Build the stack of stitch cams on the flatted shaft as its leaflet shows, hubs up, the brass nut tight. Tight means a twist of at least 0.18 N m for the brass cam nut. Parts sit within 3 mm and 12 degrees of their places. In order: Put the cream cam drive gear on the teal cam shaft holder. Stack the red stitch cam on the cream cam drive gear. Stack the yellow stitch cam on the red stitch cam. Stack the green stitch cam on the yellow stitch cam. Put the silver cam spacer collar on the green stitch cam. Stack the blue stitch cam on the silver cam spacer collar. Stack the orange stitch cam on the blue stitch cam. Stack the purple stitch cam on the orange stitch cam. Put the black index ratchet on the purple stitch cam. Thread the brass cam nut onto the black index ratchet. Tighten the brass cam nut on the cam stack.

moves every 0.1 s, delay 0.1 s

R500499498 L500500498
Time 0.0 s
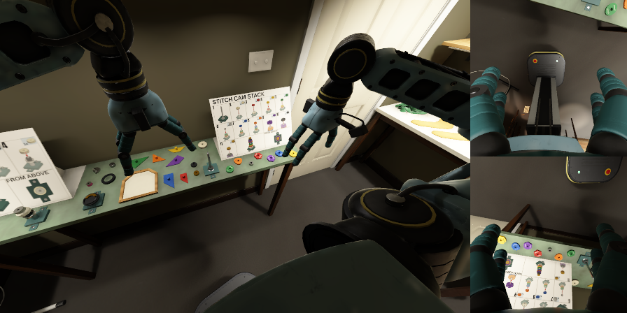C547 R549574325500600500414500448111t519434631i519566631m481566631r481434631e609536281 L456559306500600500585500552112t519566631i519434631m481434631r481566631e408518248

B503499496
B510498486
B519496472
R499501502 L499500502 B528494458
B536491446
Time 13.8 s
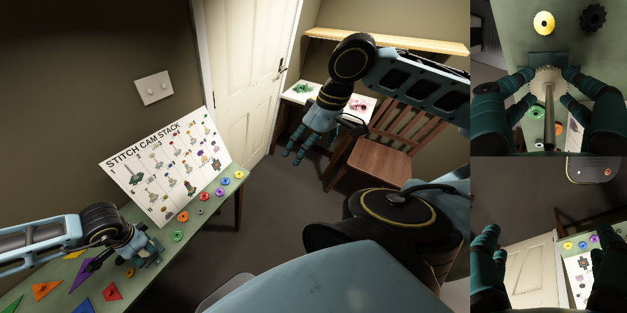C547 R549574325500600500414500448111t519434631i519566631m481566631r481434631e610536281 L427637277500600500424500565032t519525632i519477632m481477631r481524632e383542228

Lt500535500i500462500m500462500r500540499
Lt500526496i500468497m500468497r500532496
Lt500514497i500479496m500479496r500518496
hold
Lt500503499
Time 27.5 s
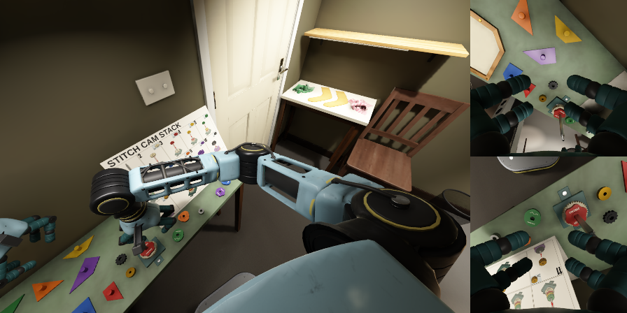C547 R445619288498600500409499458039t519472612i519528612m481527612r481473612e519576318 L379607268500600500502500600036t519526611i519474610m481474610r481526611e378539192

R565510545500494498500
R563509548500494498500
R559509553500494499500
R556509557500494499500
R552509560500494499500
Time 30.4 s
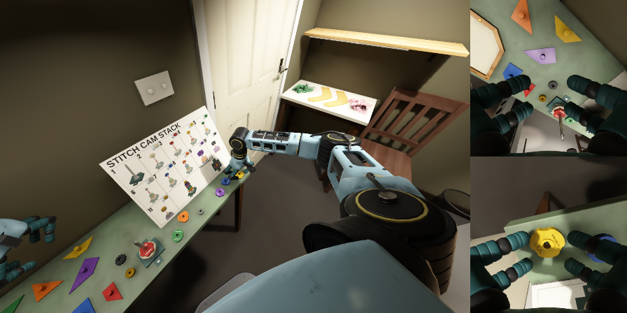C547 R503649356500600500422500437035t519474610i519526611m481525610r481474611e568575321 L379607268500600500502500600036t519526611i519474610m481474610r481526611e377539192

R501509499t500503499i500497499m500497499r500503499
Rt500504499i500497499m500495499r500504499
Rt500505500i500495500m500495500r500505500
Rt500505500i500495500m500495500r500505500
Rt500505500i500495500m500498500r500505500
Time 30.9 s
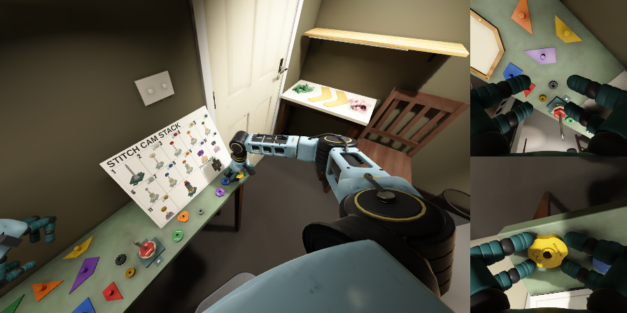C547 R503652356500600500422500437025t519480609i519521609m481520609r481479609e567576321 L379607268500600500502500600036t519526611i519474610m481474610r481526611e377539192

Rt500499500i500495500m500501500r500499500
Rt500502499i500497498m500496498r500503498
Rt500506496i500490494m500489494r500510494
Rt500511493i500486490m500483489r500516489
Rt500511493i500485489m500484489r500516489
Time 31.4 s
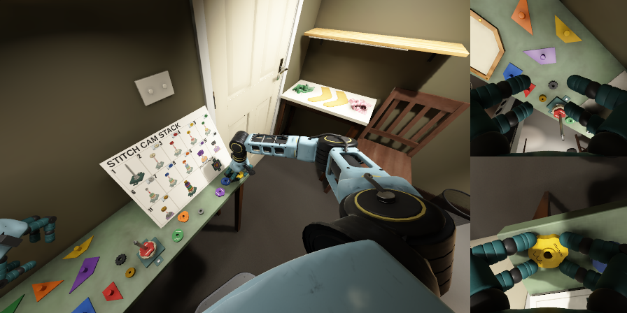C547 R503652356500600500422500437019t519482608i519518608m481518608r481481608e567576321 L379607268500600500502500600036t519526611i519474610m481474610r481526611e377539192

Ri500486490
Rr500514491
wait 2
R500492500
R500483500
R500473500500499501500
R501468499500498501500
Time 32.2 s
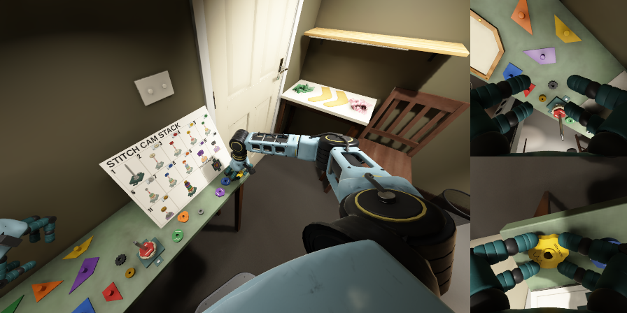C547 R503648356500600500422500437018t519483608i519517608m481518608r481482608e568575321 L379607268500600500502500600036t519526611i519474610m481474610r481526611e377539192

R500466497500496500500
R498466496500494500500
R494466493500491500500
R489468487500488500500
R479470477500485500500
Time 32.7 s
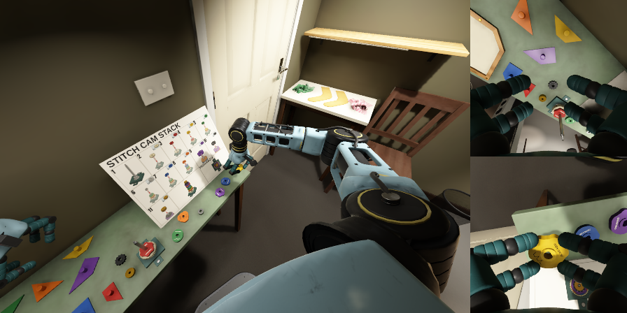C547 R501634354499600500429500430018t519483608i519517608m481518608r481482608e570570321 L379607268500600500502500600036t519526611i519474610m481474610r481526611e377539192

R469473465500481499500e482495508
R458478455500478499500e474499509
R451482447499475500500e465503509
R447486443499474500500e458506508
R446486441499473500500e452505507
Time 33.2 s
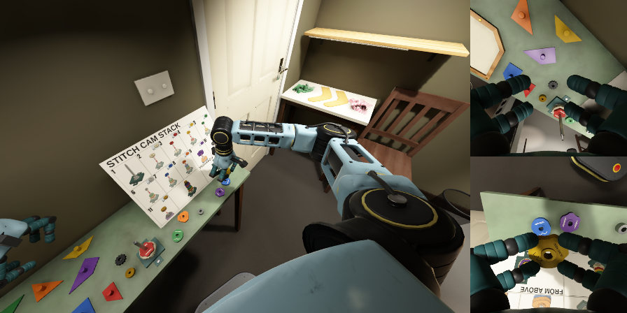C547 R484625337500600500454500411018t519483608i519517608m481518608r481482608e560570325 L379607268500600500502500600036t519526611i519474610m481474610r481526611e377539192

R446487441500473500500e447504505
R446487441500473500500e443504501
R446487441500473501500e439502497
R446487441500473501500e437499493
R446487441499473501500
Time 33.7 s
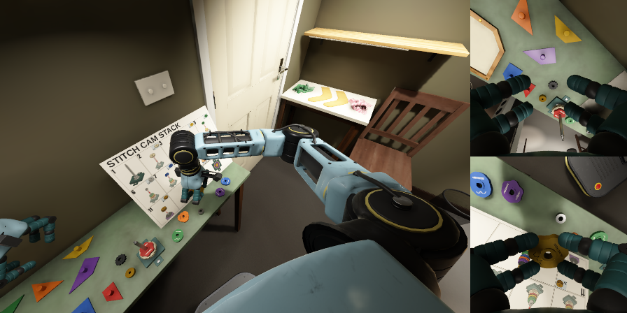C547 R461620313500600501491501400018t519483608i519517608m481518608r481482608e536571325 L379607268500600500502500600036t519526611i519474610m481474610r481526611e378539192

R446487441499473500500
R446489441500474500500
R447491441500474501500
R450496444500477501500
R454500449500481501500
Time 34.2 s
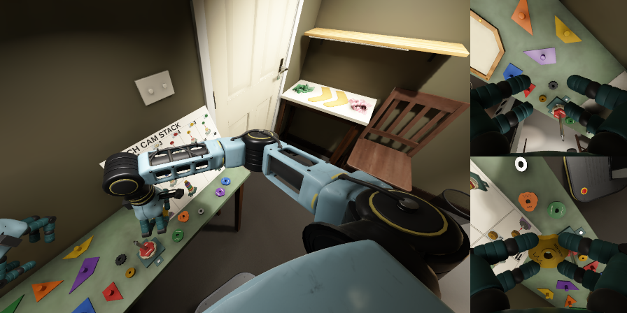C547 R439616289501600500528500404018t519483608i519517608m481518608r481482608e510569316 L379607268500600500502500600036t519526611i519474610m481474610r481526611e378539192

R463503459500488501500
R473504470500493502500
R485502482
R494501492
hold
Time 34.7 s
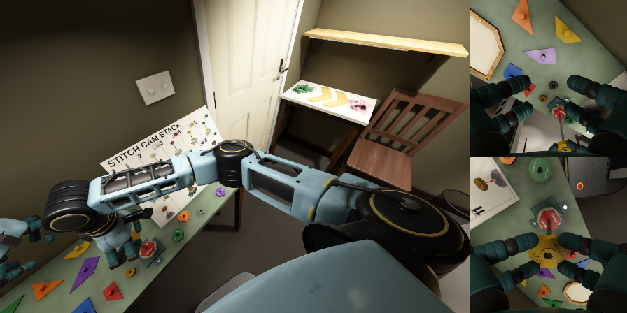C547 R427617277500600500539500408018t519483608i519517608m481518608r481482608e498568306 L379607268500600500502500600036t519526611i519474610m481474610r481526611e378539192

hold
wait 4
R502500500
hold
hold
R502504500
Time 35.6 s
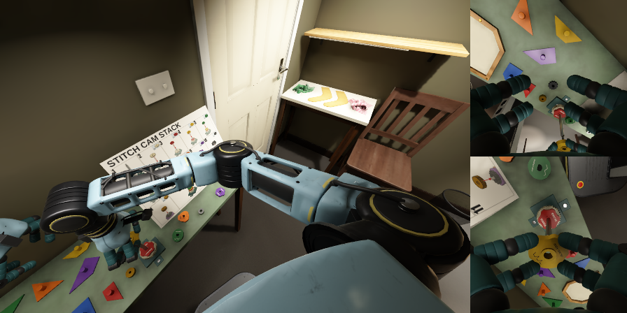C547 R427618277500600500539500408018t519483608i519517608m481518608r481482608e498568306 L379607268500600500502500600036t519526611i519474610m481474610r481526611e378539192

R503508501500499500500
R503512501
R502513500
R501514500
R501515499
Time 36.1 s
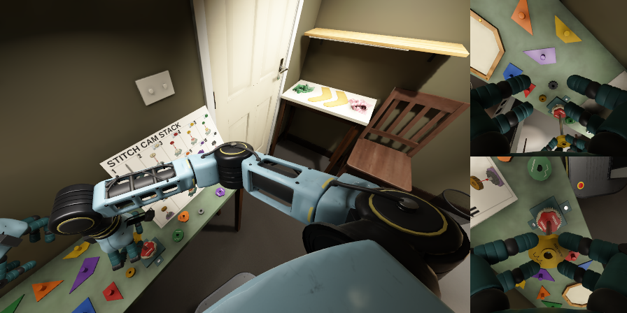C547 R428621277500600500540500408018t519483608i519517608m481518608r481482608e499570306 L379607268500600500502500600036t519526611i519474610m481474610r481526611e378539192

R501520500
R501524500
R501529500
R501529500500501500500
R501526500
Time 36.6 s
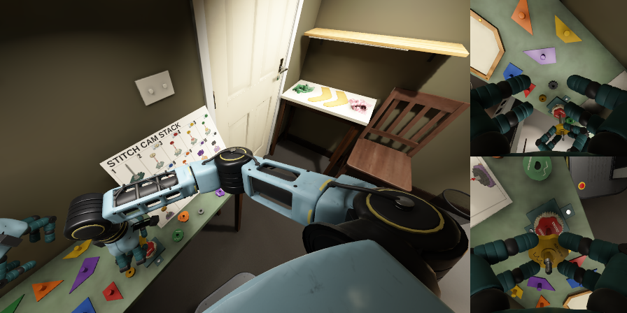C547 R427631277500600500540500408018t519483608i519517608m481518608r481482608e499574305 L379607268500600500502500600036t519526611i519474610m481474610r481526611e378539192

R501520500
hold
R501505500
R501501500
hold
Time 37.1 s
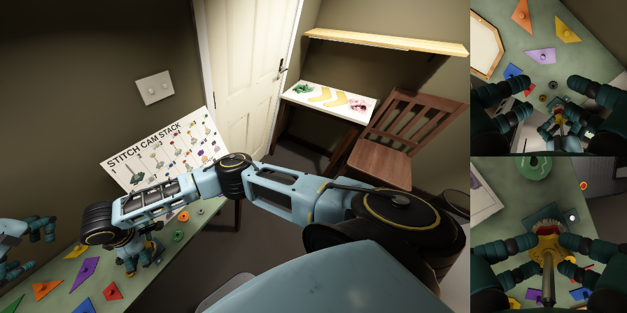C547 R428638277500600500539500408018t519483608i519517608m481518608r481482608e499577303 L379607268500600500502500600036t519526611i519474610m481474610r481526611e378539192

hold
Rt500505497i500493496m500492495r500507496
Rt500501500i500499500m500500501r500499500
Rt500498500i500502500m500502500r500498500
Rt500495500i500504500m500504500r500496500
Rt500491503i500508502m500508502r500492503
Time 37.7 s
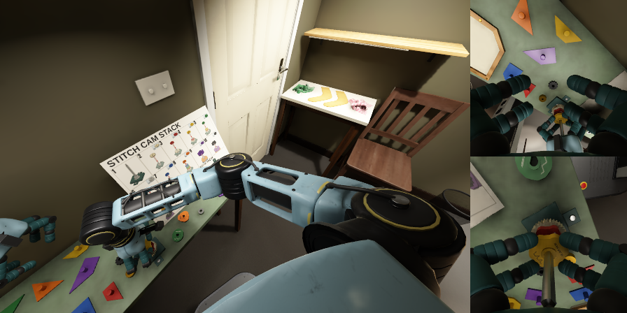C547 R428638277500600500539500408021t519481608i519519609m481520609r481481608e499577303 L379607268500600500502500600036t519526611i519474610m481474610r481526611e378539192

Rt500490504i500510503m500509503r500490504
Rt500494504i500507504r500493504
Rm500503502r500497502
Ri500501501
hold
